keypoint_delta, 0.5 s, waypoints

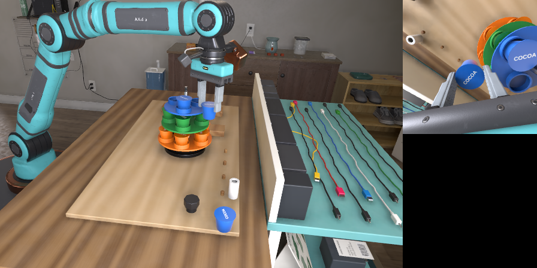R 35 293 761, 0 100 -1, -74 1 67, 47. Camera 492, 2 45 89, 100 -4 0

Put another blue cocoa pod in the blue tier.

R469472598494499500506499500
